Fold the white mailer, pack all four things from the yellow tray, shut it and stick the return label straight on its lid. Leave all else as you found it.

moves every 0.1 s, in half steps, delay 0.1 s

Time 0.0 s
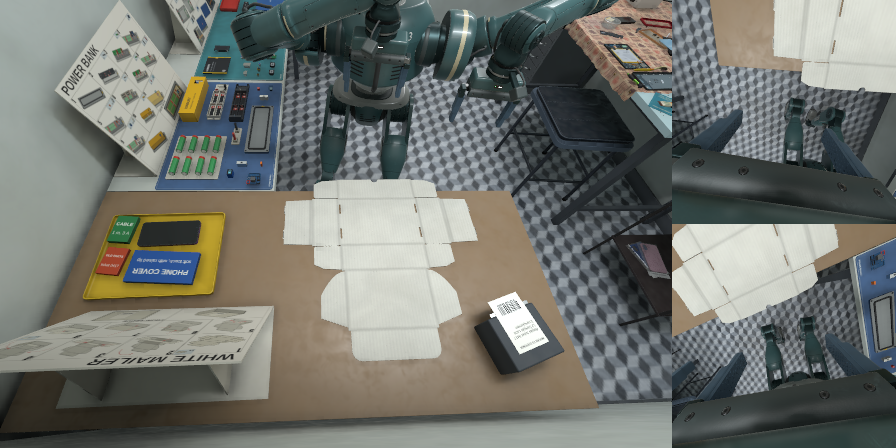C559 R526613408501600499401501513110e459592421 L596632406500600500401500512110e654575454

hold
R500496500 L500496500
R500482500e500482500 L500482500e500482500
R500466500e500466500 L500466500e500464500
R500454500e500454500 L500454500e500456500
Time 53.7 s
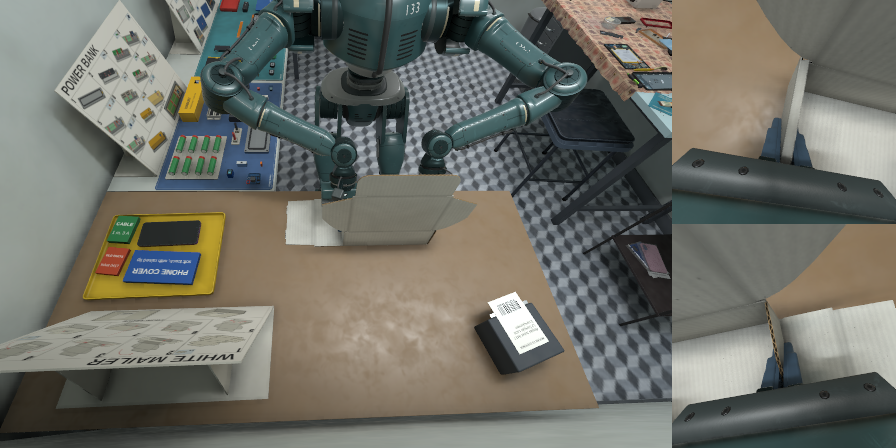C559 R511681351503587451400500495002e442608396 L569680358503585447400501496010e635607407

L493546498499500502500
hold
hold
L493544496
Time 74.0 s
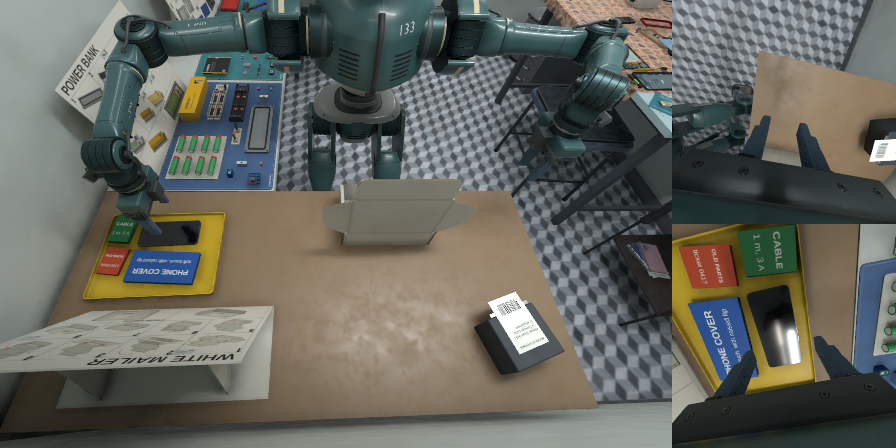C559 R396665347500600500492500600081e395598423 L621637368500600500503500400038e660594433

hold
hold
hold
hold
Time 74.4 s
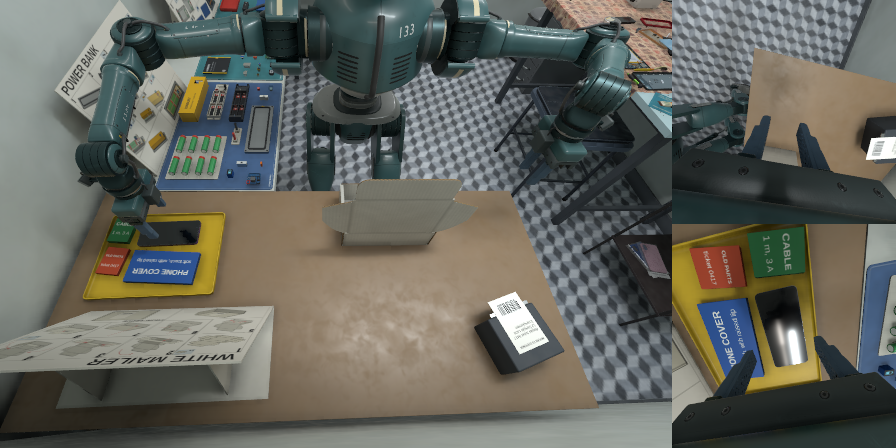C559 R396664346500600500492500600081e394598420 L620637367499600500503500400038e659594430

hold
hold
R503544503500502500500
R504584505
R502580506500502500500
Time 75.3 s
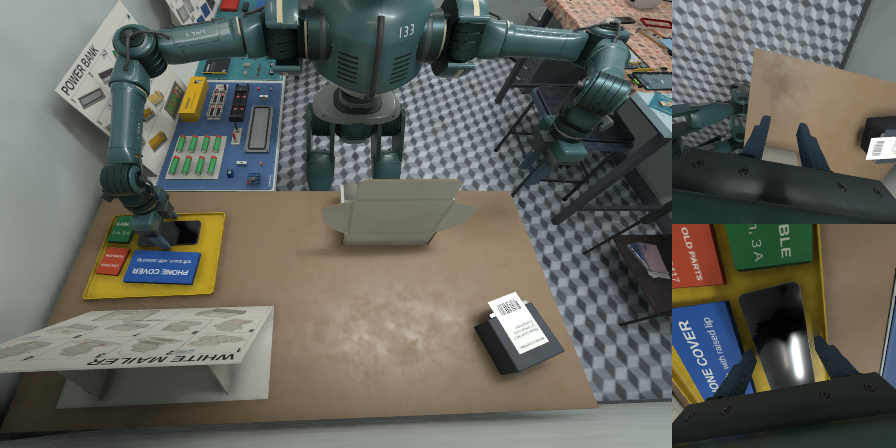C559 R396680347500600500493500600081e395601417 L620637366499600500503500400038e659594430

hold
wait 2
R500500500500500500495
hold
hold
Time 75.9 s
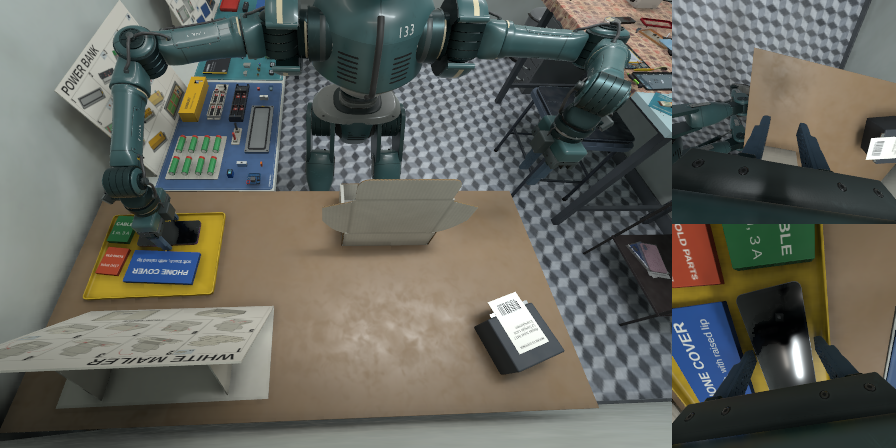C559 R396682347500600500493500600081e395601417 L620637366500600500503500400038e659594430

R500500500500500500495
hold
R500500500500500500495
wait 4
R500446500
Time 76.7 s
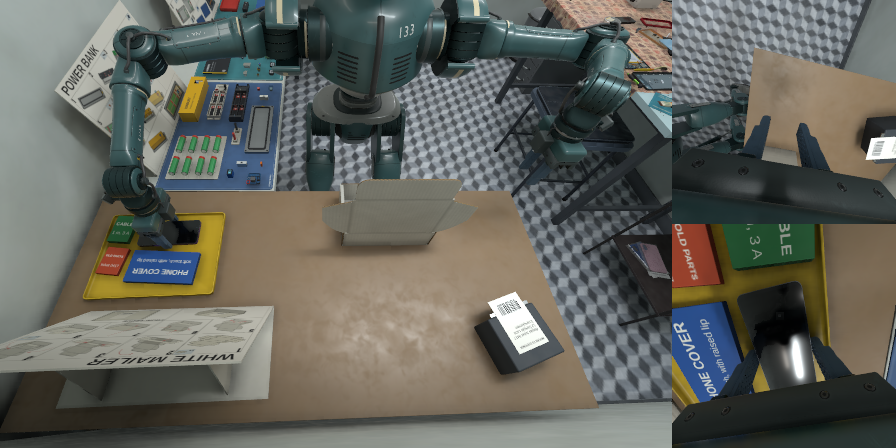C559 R396682347500600500493500600071e395601417 L620637366500600500503500400038e659594430

R506392500
R530376504
R558394509
R591432515
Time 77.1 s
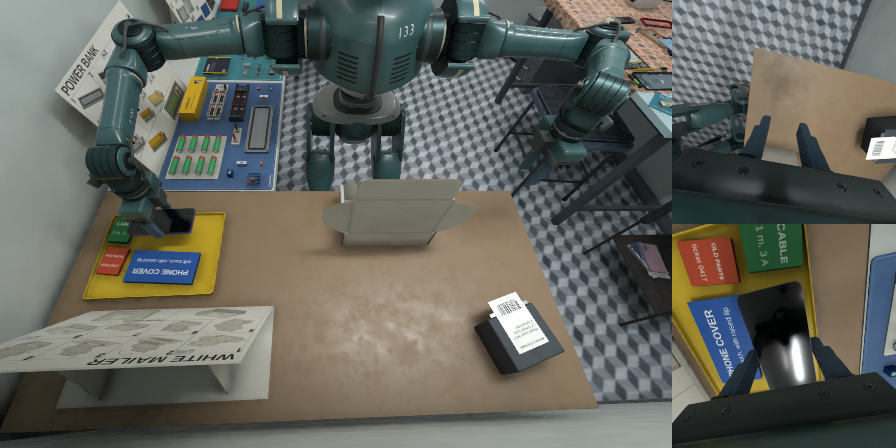C559 R399664347500600500493500600071e394599421 L620637366500600500503500400038e659594430

R615462520500502500500
R627484524e507488486
R630492523502502499500
R633492524
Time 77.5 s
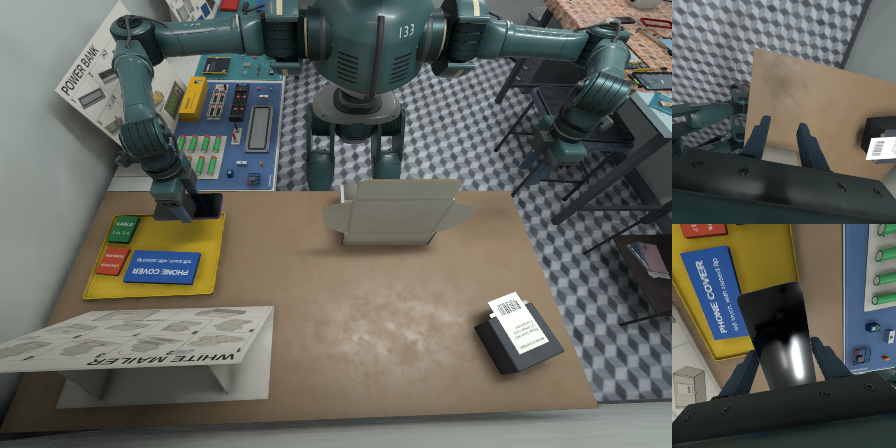C559 R422655351500600500494500600071e394597421 L620637366500600500503500400038e659594430

R631494525499502498500
R629494523
R631496525e534474428
R629494523500502500500
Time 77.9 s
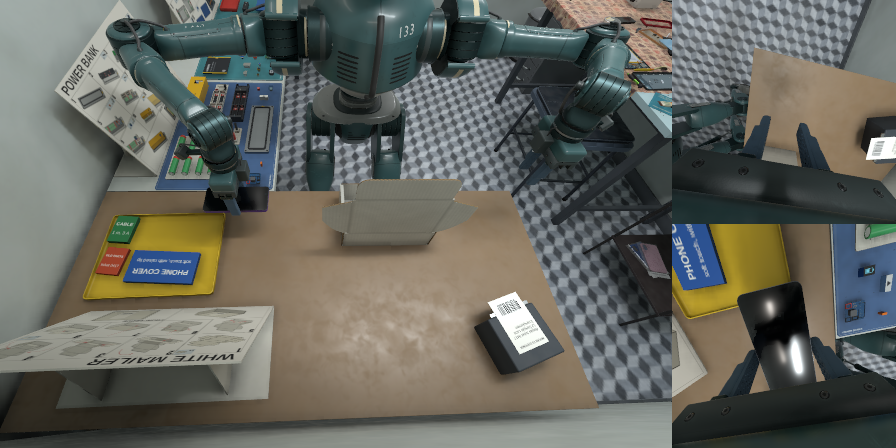C559 R450653357500600500495500600071e398594410 L620637366500600500503500400038e659594430

R628494521
R630496521
R630498514
R633500509e596478410
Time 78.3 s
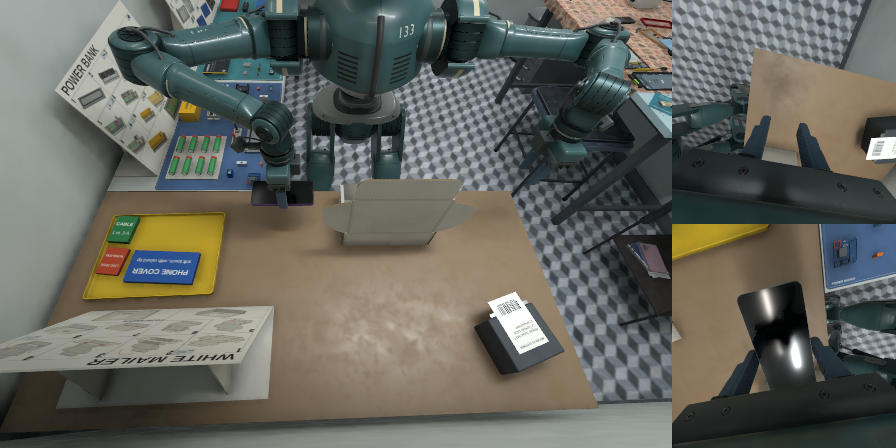C559 R477653361499600500496500600071e410589392 L620637366500600500503500400038e659594430

R629502502
R630502498
R631504495
R633508493
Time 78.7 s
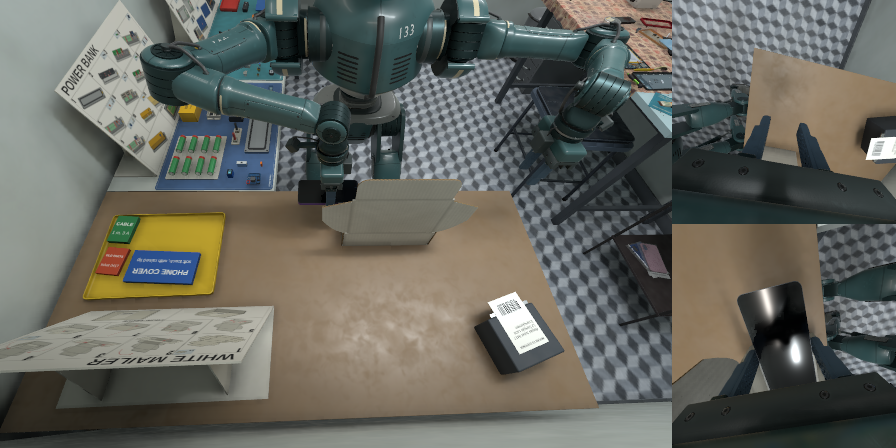C559 R506653363499600500496500600071e433586374 L620637366500600500503500400038e659594430

R626514493
R614540494e615520473
R594570493
R554600494
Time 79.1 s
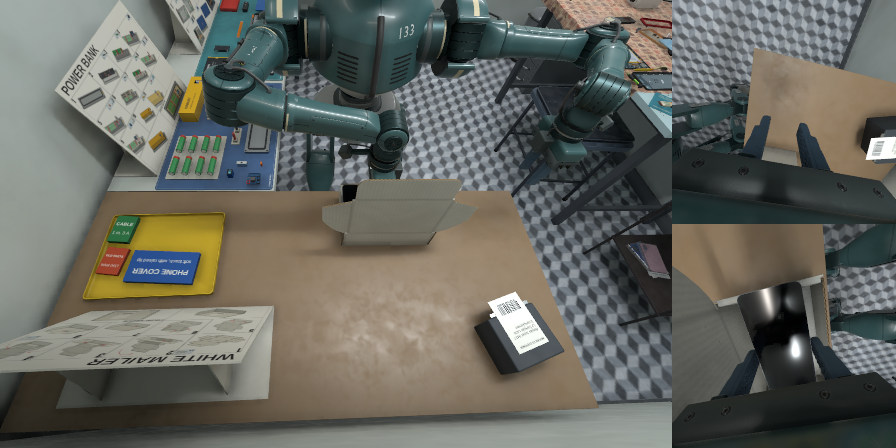C559 R533658362499600501496499600071e460589365 L620637366500600500503500400038e659594430

R519614495
R499586496
R495548497
R497522497
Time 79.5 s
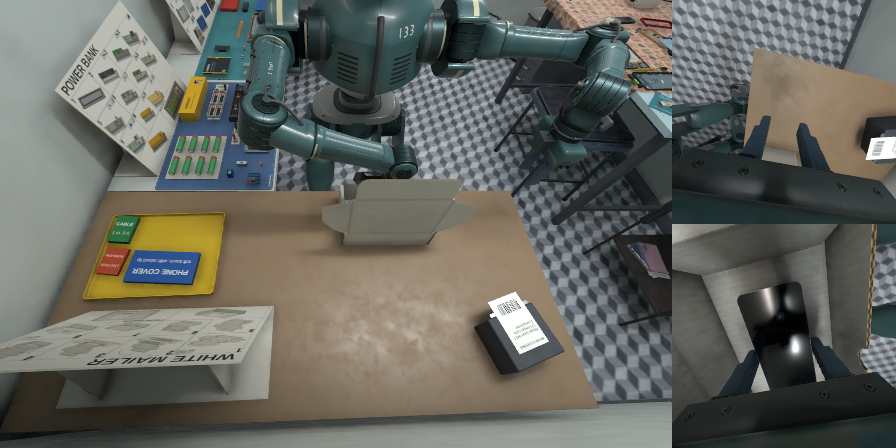C559 R540679361500600501496499600071e469601363 L620637366500600500503500400038e659595430

R499512498
R499506498
hold
hold
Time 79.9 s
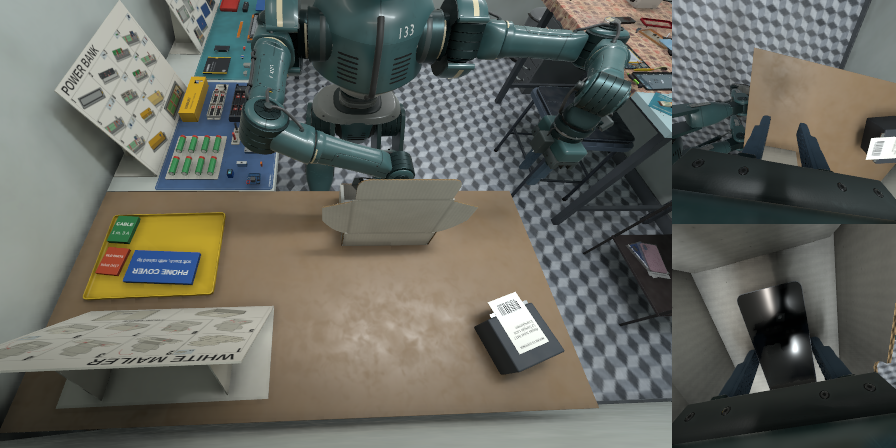C559 R540682361500600500496500600071e469603363 L620637366500600500503500400038e659595430

R500502500498502501523
hold
hold
hold
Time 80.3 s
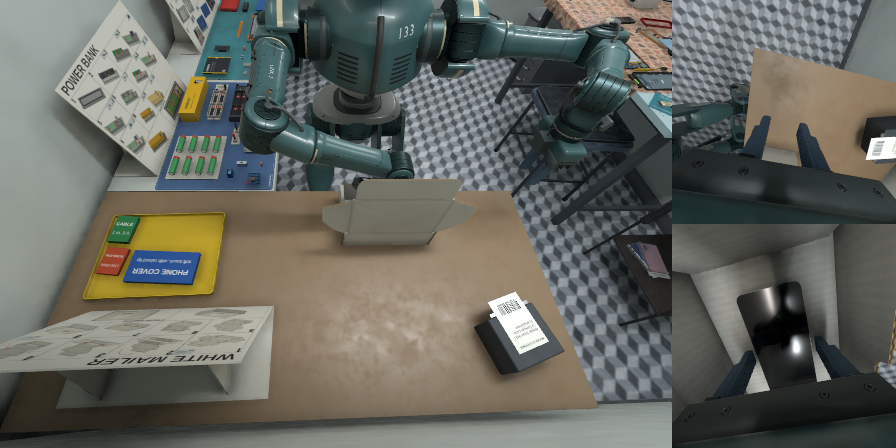C559 R540682361500600500497500600087e469603363 L620637366499600500503500400038e659595430

hold
hold
R500468500
R498414501
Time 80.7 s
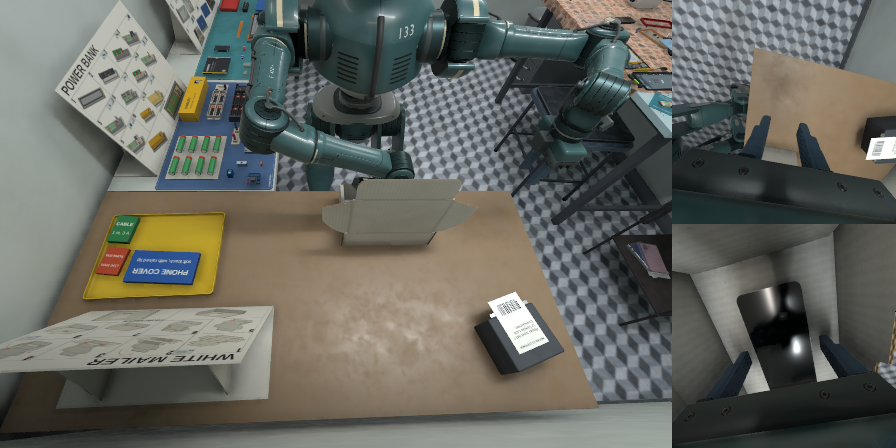C559 R540682361500600500497500600094e469603363 L620637366499600500503500400038e659595430

R482380501
R453382502
R418412504
R386448506502500501500e387466527
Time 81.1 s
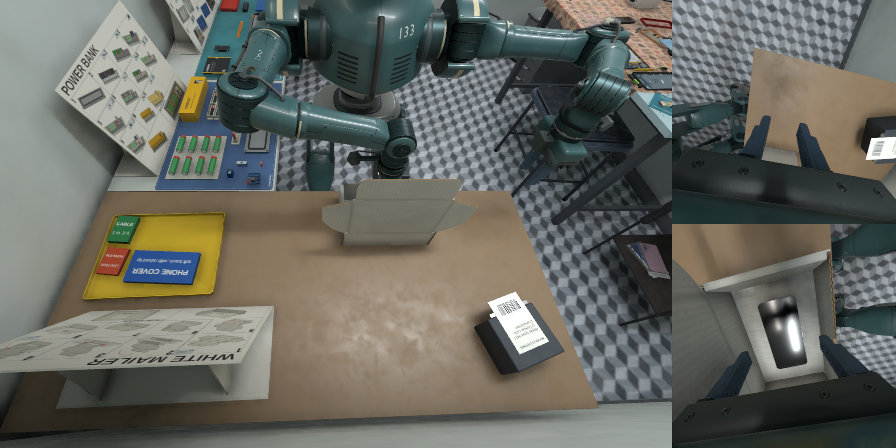C559 R533658361501600499497501600094e462591364 L620637366499600500503500400038e659595430

R365476508e370482540
R361490507e365494553
R362496502e371500566
R362498496e378504579
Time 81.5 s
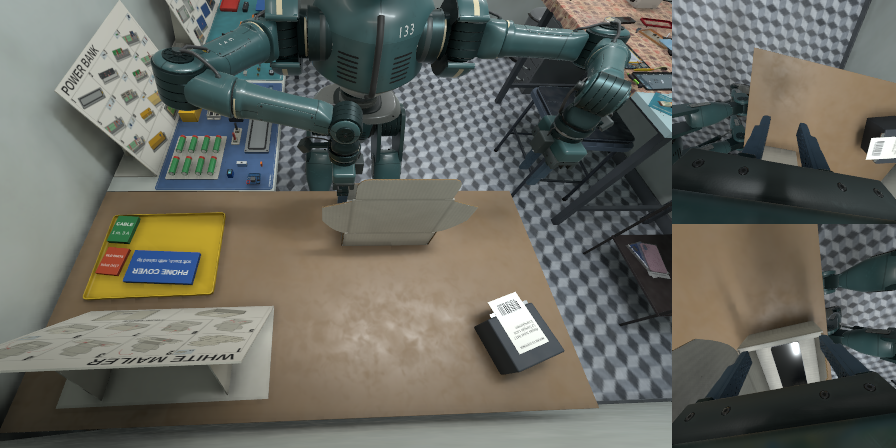C559 R505653362501600500497501600094e435586372 L620637366499600500503500400038e659594430

R361500484
R364502471
R367506460501502502500
R370508450
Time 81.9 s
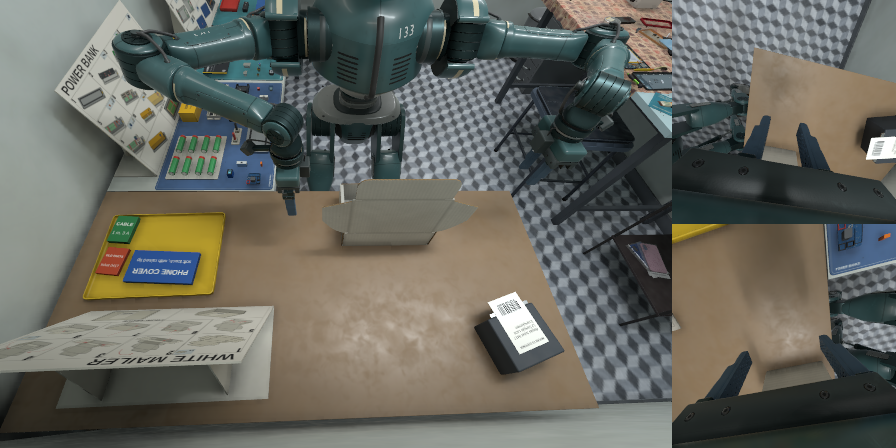C559 R476652358501600499497501600094e412588390 L620637366499600500503500400038e659595430

R375510445502502501500e461512554
R372510441e472508543
R374508441501502502500
R374508441
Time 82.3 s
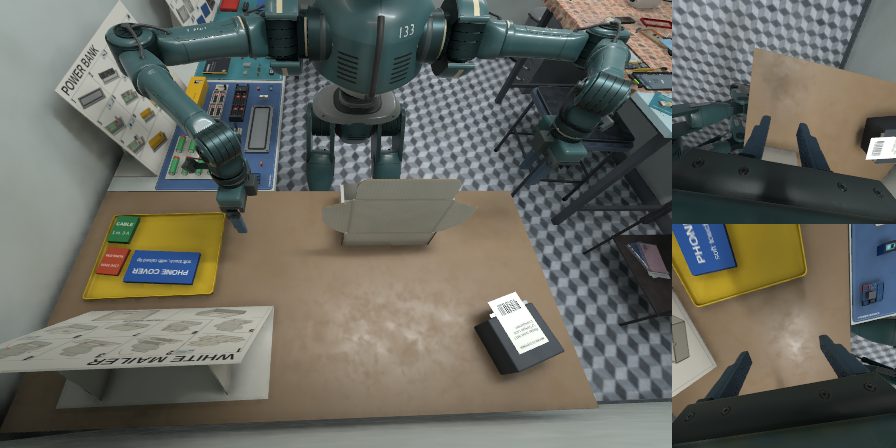C559 R449654345501600500498500600094e402592402 L620637366499600500503500400038e659594430

R376508440498504501500
R376508440
R374510441
R377512442501502502500e517500471
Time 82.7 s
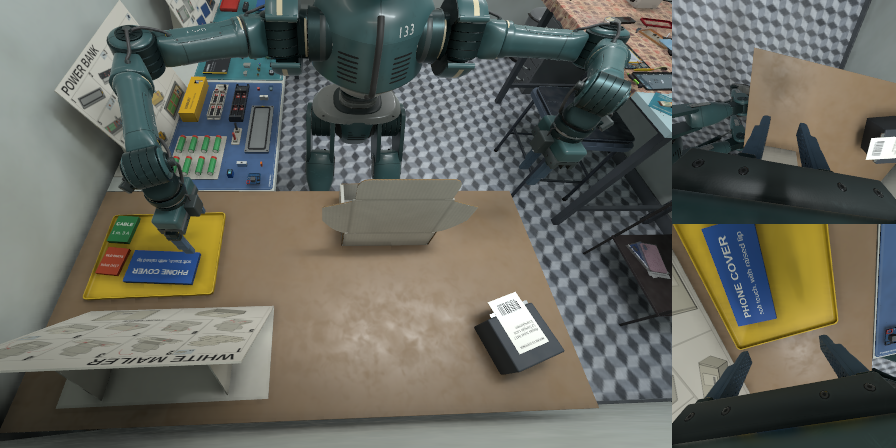C559 R422655333501600500500500600094e401594405 L620637366499600500503500400038e659594430

R388534447
R416568459
R450572474
R478540489
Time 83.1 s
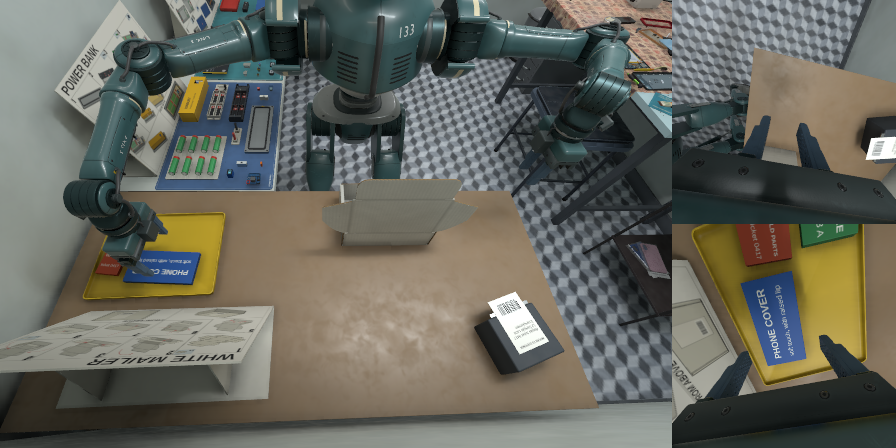C559 R401665323501600501501499600094e405597397 L620637366500600500503500400038e659594430

hold
hold
hold
hold
R498530499500502500500
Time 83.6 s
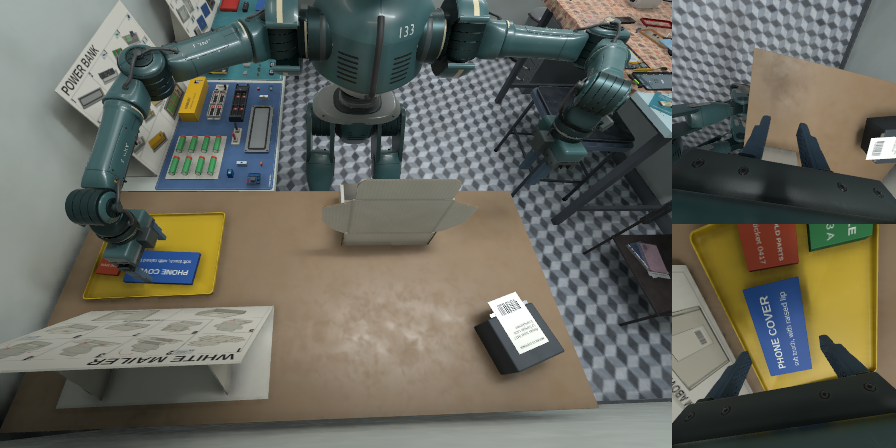C559 R400668322500600500501500600094e406599395 L620637366500600500503500400038e659594430

R495558497
R495560497500502500500
R499542498
R500528500
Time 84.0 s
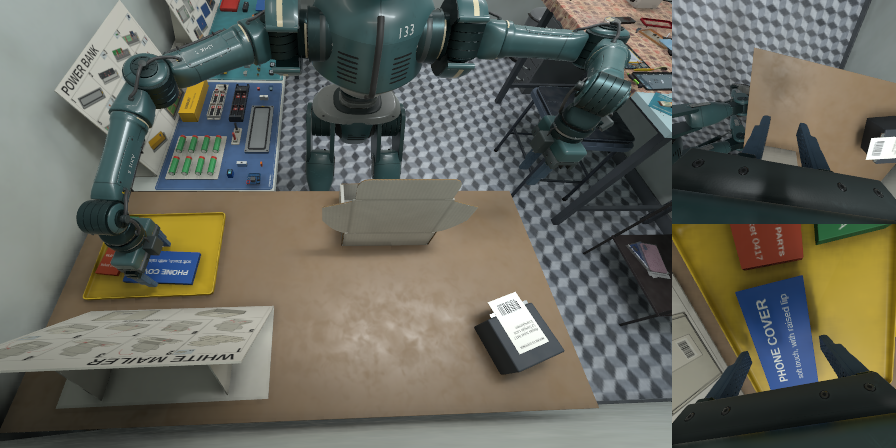C559 R399677322500600500502500600094e408603393 L620637366500600500503500400038e659594430

R500520500
R500512500
hold
hold
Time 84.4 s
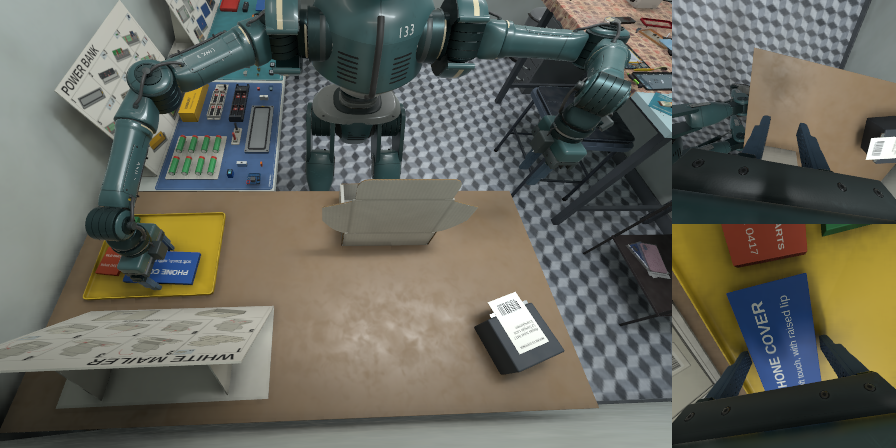C559 R399682322500600500503500600094e408605393 L620637366500600500503500400038e659594430

hold
R500500500
R500500500500500500495
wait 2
R500500500500500500495
